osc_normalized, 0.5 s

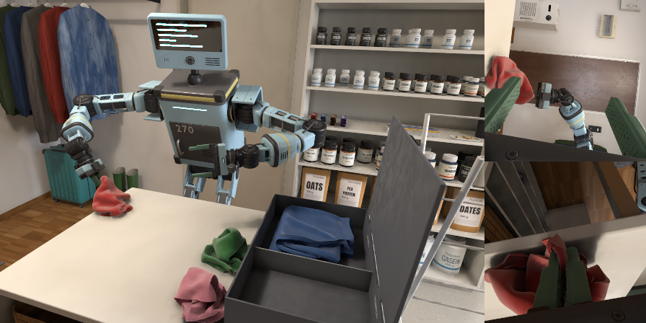R 431 -291 852, 0 54 -84, -100 -4 -2, 5. L 470 174 1056, 42 -90 -10, -10 -15 98, 90. Base. Camera 1453 667 1467, -90 -28 -35, -31 95 4

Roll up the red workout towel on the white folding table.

[0.033, 0.149, 0.319, -0.302, -0.029, 0.050, 0.99, 0.000, 0.000, 0.000, 0.000, 0.000, 0.000, -0.64, 0.000, 0.000, 0.000]
